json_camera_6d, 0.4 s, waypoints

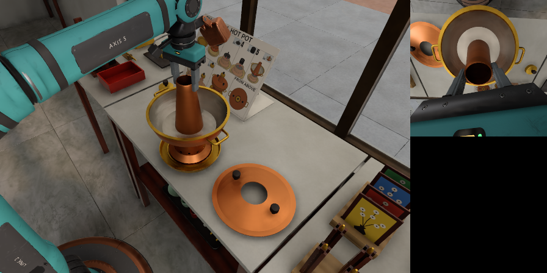R -55 -154 773, 2 69 73, -83 -40 40, 56. Camera 1545, -1 -69 -72
{"arm": {"position": [-0.055, -0.154, 0.773], "rotation": [-0.563, 0.606, -0.561, -0.826, -0.399, 0.397], "gripper": 0.056}}

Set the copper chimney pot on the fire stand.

{"arm": {"position": [-0.056, -0.133, 0.795], "rotation": [-0.563, 0.602, -0.566, -0.826, -0.403, 0.394], "gripper": 0.042}}
